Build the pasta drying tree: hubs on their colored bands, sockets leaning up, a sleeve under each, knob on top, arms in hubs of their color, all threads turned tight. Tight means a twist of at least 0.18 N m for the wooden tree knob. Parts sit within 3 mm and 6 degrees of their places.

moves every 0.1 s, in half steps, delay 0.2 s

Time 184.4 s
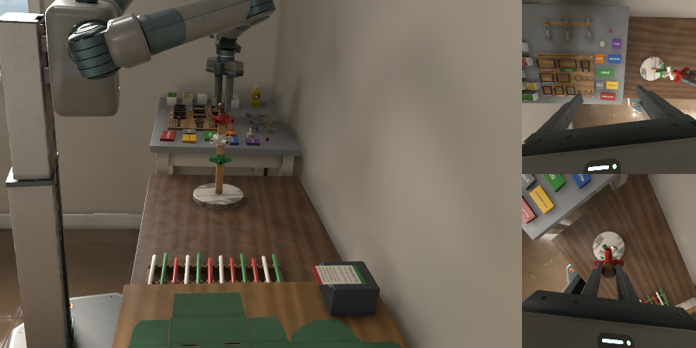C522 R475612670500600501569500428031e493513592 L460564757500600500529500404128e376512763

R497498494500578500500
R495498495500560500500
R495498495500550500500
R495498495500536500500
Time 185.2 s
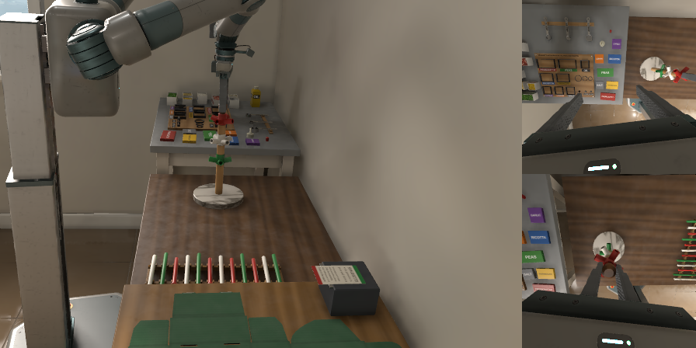C522 R475612670501600500496500400031e489507594 L460564757500600500529500404128e376512763

R495498495500526500500
R495498495500524500500
hold
hold
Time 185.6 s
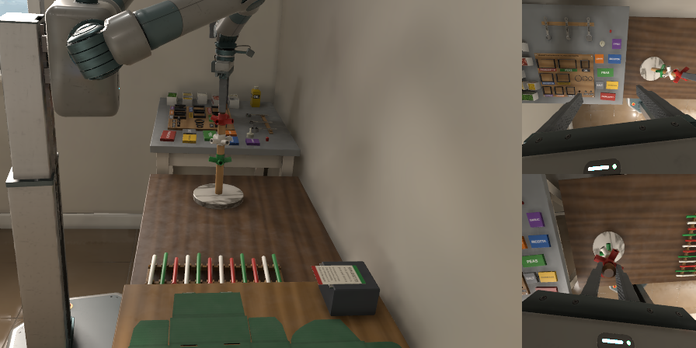C522 R475612670501600500487500401031e489506595 L460564757500600500529500404128e376512763

hold
R495482495500504502517
R495462495e495482493
R496432497e488466487
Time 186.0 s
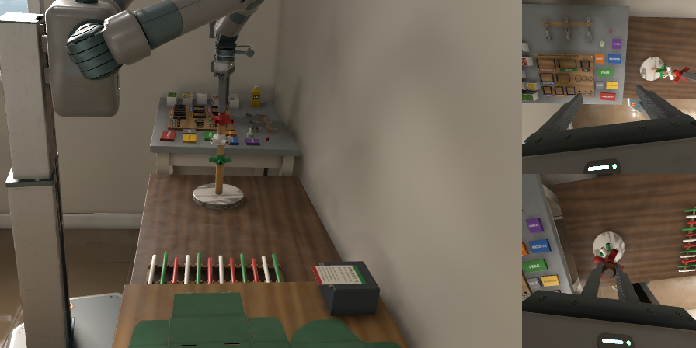C522 R475612670501600500484500401031e489506595 L460564757500600500529500404128e376512763

R498416496
R498406498500500500500
R498402498
R498418498
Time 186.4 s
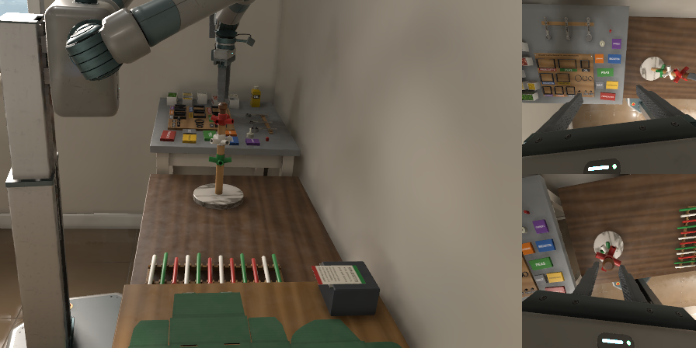C522 R474598670500600500483500401048e487499591 L459563757500600500529500404128e376512763

R498442496
R498468496
hold
hold
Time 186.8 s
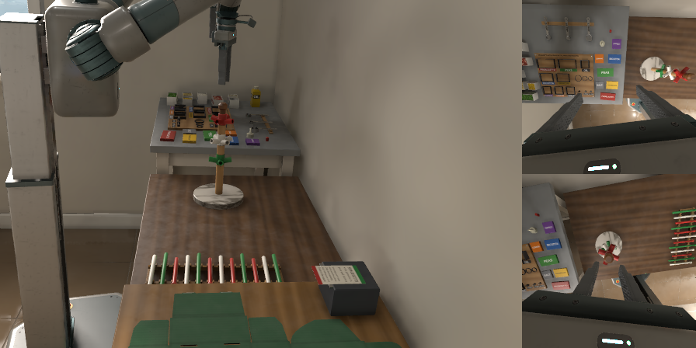C522 R474586670500600500483500401048e485494588 L460564757500600500529500404128e376512763

hold
B500499499
B496493495
R500498496 B488482488
B480470480
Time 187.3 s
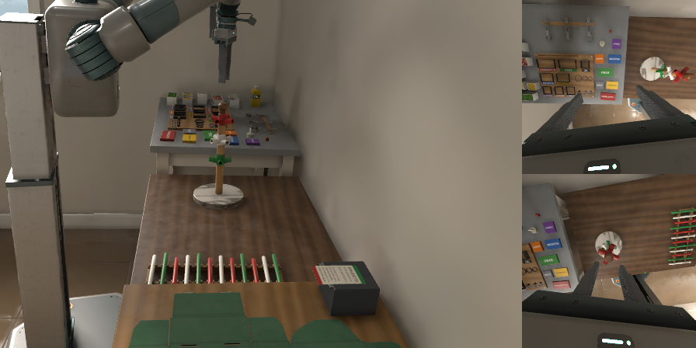C522 R474586669500600500483500401048e484494586 L460564756500600500529500404128e377512762

B474461473
B470454469
B468451467
B469453468
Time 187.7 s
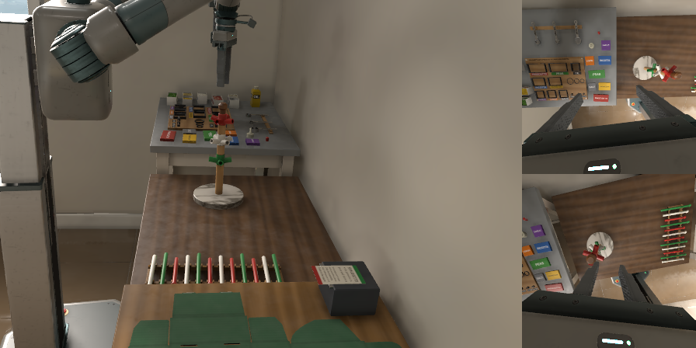C522 R474586646500600500476500403048e477493558 L465563733500600500522500402128e383511742

B472459471
B478467477
B485478484
B493490492
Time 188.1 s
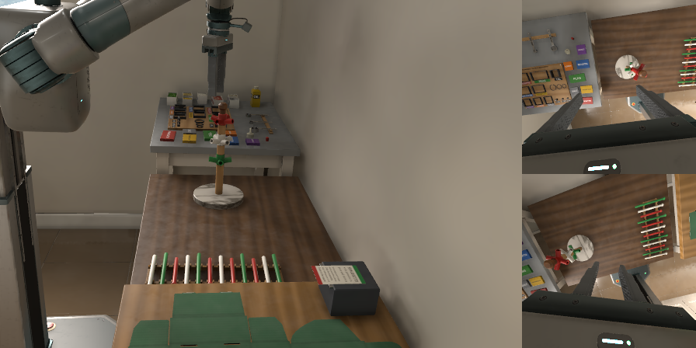C522 R470586612500600500467500406048e466494529 L470563700500600501513501401128e389512719

hold
hold
hold
hold
